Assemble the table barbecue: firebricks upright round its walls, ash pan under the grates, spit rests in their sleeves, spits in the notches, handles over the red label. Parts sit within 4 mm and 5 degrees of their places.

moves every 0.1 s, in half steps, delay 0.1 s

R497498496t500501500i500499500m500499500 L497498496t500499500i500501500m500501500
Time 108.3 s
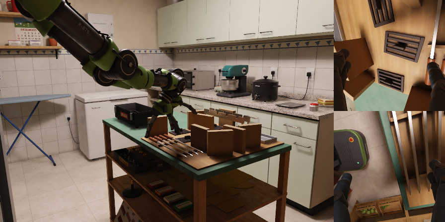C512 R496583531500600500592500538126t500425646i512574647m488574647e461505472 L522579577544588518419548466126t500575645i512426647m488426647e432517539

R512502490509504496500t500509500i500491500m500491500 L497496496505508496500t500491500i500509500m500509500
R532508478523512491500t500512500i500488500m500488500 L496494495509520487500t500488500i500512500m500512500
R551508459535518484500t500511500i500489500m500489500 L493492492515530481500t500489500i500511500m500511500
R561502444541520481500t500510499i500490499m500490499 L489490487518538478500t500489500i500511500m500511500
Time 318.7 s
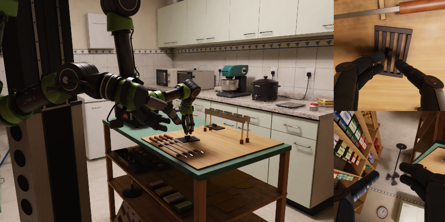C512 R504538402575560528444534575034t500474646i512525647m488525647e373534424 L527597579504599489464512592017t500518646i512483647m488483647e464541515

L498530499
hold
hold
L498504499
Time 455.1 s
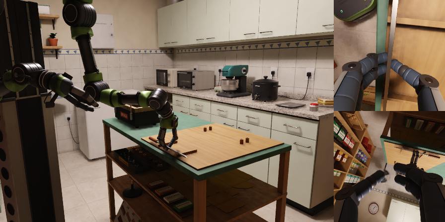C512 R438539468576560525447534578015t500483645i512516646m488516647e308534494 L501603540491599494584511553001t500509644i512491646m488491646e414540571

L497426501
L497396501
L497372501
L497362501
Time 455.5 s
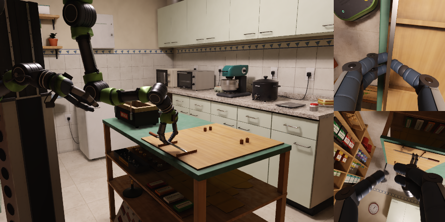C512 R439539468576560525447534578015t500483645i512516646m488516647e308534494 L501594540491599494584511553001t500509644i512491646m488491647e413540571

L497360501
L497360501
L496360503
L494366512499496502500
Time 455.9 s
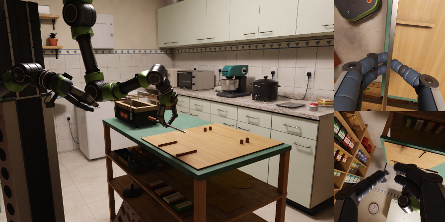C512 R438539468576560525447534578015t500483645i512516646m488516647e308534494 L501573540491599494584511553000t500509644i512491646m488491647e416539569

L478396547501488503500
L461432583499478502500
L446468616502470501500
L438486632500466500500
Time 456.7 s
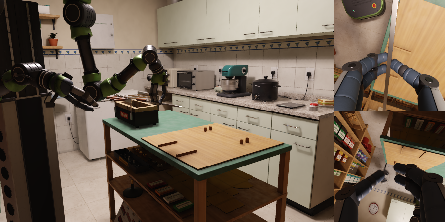C512 R438539468576560525447534578015t500483645i512516646m488516647e308534494 L490554566493599491569512571000t500509644i512491646m488491647e410541575

L435498638502464501500
L435500638502464501500t500477487m500522488
L437498638502464501500
L436500640502464501500
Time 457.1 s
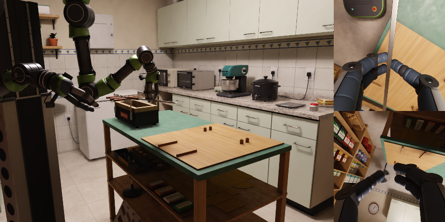C512 R439539468576560525447534578015t500483645i512516646m488516647e308534494 L481554588494599490554512583000t500509644i512491646m488491647e401541578

L436500640502464501500
L434500639502464501500
L437500638502464501500
L436498640503464499500
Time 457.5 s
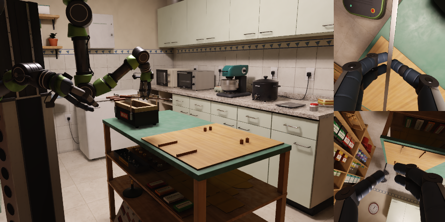C512 R438539468576560525447534578015t500483645i512516646m488516647e308534494 L471554609496599488537512592000t500509644i512491646m488492646e397541578

L436498640503464499500
L436498640502464501500
L436500640502464501500
L436500640504464502500
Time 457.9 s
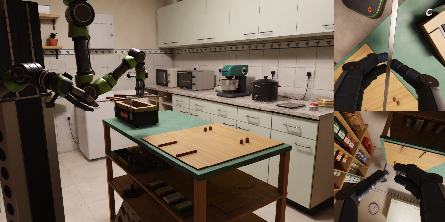C512 R438539468576560525447534578015t500483645i512516646m488516647e308534494 L462553631498599488518512598000t500509644i512491646m488492646e399541579

L436500640504464502500
L436498640502464501500
L436498640502464501500
L436498640502464501500
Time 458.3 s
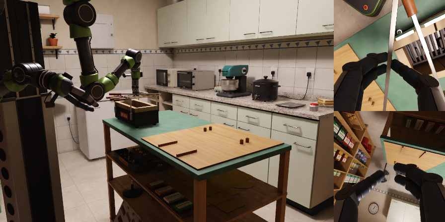C512 R438539468576560525447534578015t500483645i512516646m488516647e308534494 L452554653500599488499512599000t500509644i512491646m488492646e404541586

L436498640502464501500
L436498640502464501500i500522488
L436498640502464501500
L436498640502464501500
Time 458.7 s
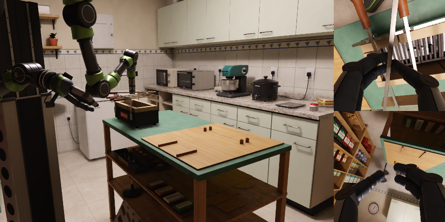C512 R438539468576560525447534577015t500483645i512516646m488516647e308534494 L443554674502599488479513597000t500509644i512491646m488492646e409539598

L436498640504464500500
L436498640503464499500
L436498640503464499500
L440496633502466501500
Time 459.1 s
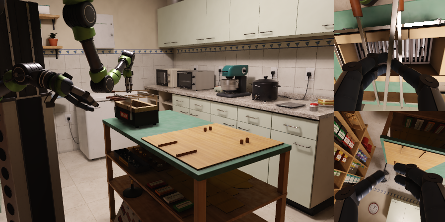C512 R438538468576560525447534577015t500483645i512516646m488516647e308534494 L433554696505599489461512591000t500509644i512492646m488492646e411534613

L455496596502476501500
L473496556
hold
hold
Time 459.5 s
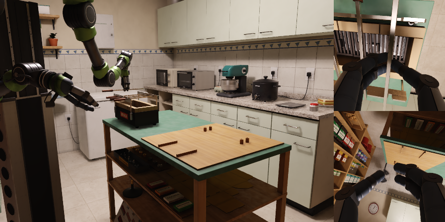C512 R438538468576560525447534577015t500483645i512516646m488516647e308534494 L426554713506599489448513584000t500509644i512492646m488492646e411527626

hold
L501498498502500501500
hold
hold
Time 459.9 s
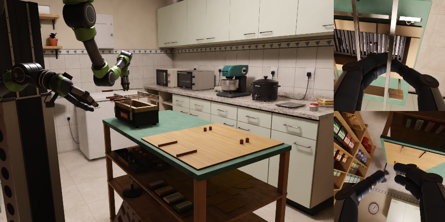C512 R438539468576560525447534578015t500483645i512516646m488516647e308534494 L425554714506599490447512584000t500509644i512492646m488492646e411527627

L501516498500498500500
L501530498
L502538496501498498500
L501534498503498499500
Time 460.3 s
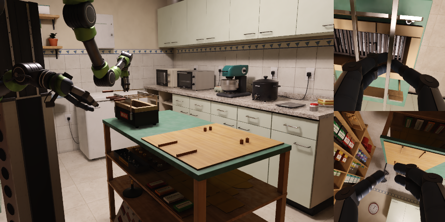C512 R438538468576560525447534577015t500483645i512516646m488516647e308534494 L426556714506599490447512584000t500509644i512492646m488492646e411527626

L499530497
L499524497t500478488m500523488
L499516497
L499508497
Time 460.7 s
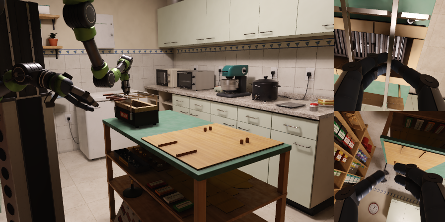C512 R438538468576560525447534578015t500483645i512516646m488516647e308534494 L426561714506599491446511584000t500509644i512492646m488492646e410528625

L498502499
hold
hold
Lt500483491i500517491m500517491
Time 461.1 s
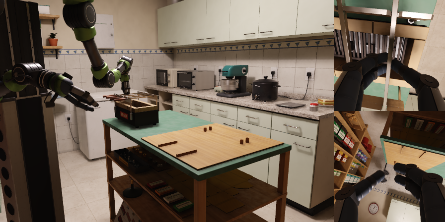C512 R438538468576560525447534578015t500483645i512516646m488516647e308534494 L426563714506599491446511584000t500509644i512492646m488492646e410528624

Lt500494498i500506498m500506498
Lt500501500i500499500m500499500
Lt500502500i500498500m500498500
Lt500503500i500497500m500497500
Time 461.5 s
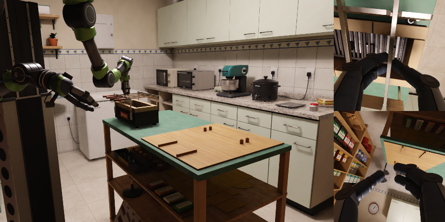C512 R438538468576560525447534578015t500483645i512516646m488516647e308534494 L426562714506599491446511584004t500511645i512490647m488490647e410528624

Lt500503500i500496500m500496500
Lt500513500i500487500m500487500
Li500487500m500487500
Lt500510501
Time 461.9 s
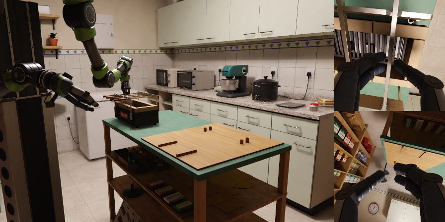C512 R438538468576560525447534578015t500483645i512516646m488516647e308534494 L426562714506599491446511584019t500519645i512483647m488483647e410528624

hold
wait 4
L499496497
L499482497
L499462497
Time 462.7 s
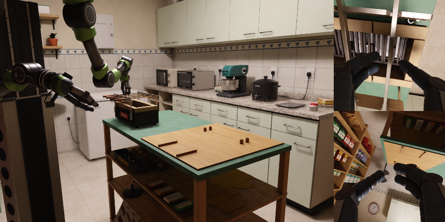C512 R438538468576560525447534578015t500483645i512516646m488516647e308534494 L426562714506599491446511584034t500526646i512475647m488475647e410528624

L498426495
L495400484
L489404452
L481426416
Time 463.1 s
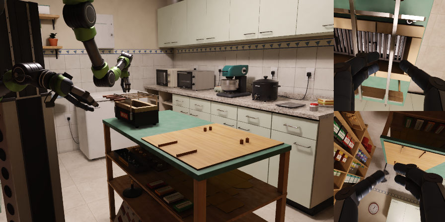C512 R438538468576560525447534578015t500483645i512516646m488516647e308534494 L426554714506599491446511584034t500526646i512475647m488475647e411527626

L477454384
L474472369
L471482361
L471486361
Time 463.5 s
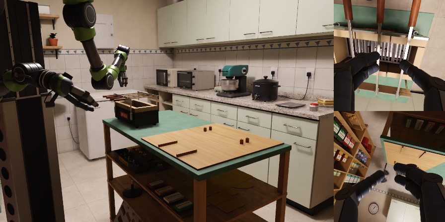C512 R438538468576560525447534578015t500483645i512516646m488516647e308534494 L423544699506599492446510584034t500526646i512475647m488475647e409532618

L469488360
L471488361
L469488360
L473488366
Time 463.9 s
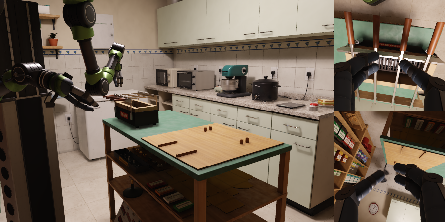C512 R438538468576560525447534578015t500483645i512516646m488516647e308534494 L418542678506599492446510584034t500526646i512475647m488475647e405538603

L479490401
L488494442
hold
hold
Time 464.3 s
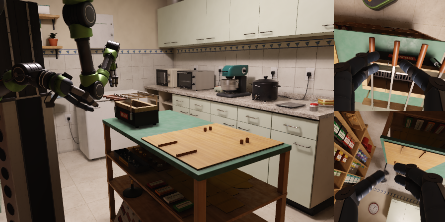C512 R438539468576560525447534578015t500483645i512516646m488516647e308534494 L415540661506599492446510584034t500526646i512475647m488475647e401541590

hold
L498500499
hold
hold
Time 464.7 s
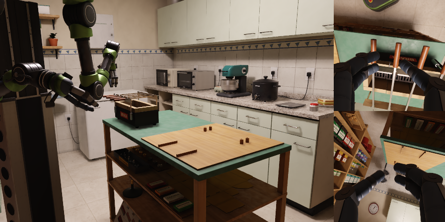C512 R438538468576560525447534578015t500483645i512516646m488516647e308534494 L414540661506599491446511584034t500526646i512475647m488475647e401541590

hold
L497500496
L499500497
hold
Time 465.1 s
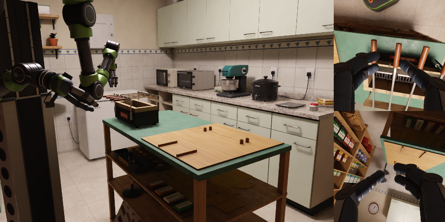C512 R438539468576560525447534578015t500483645i512516646m488516647e308534494 L414540660506599491446511584034t500526646i512475647m488475647e401541590

hold
hold
hold
hold
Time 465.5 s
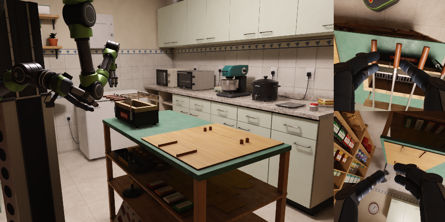C512 R438539468576560525447534578015t500483645i512516646m488516647e308534494 L414540660506599491446511584034t500526646i512475647m488475647e401541589

done
